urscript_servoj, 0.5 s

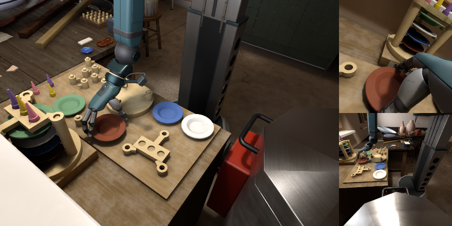R joints 0 87 84 -34 21, 629 29 761, 12 21 -97, 96 -28 6, 96, tips 16 -14 122, 21 106 124, 4 104 125. Torso joints 835. Camera 912 448 1294, -60 -40 -70, -60 80 5
servoj([-0.0045, 1.5219, 1.4710, -0.5925, 0.3645])
rq_move(0)
set_thumb([0.016, -0.014, 0.122])
set_index([0.021, 0.106, 0.124])
set_middle([0.004, 0.104, 0.125])
set_torso([0.835])

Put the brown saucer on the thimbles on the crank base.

servoj([0.0478, 1.2904, 1.9010, -0.7970, 0.4167])
rq_move(17)
set_thumb([0.014, -0.009, 0.123])
set_index([0.021, 0.101, 0.126])
set_middle([0.004, 0.098, 0.126])
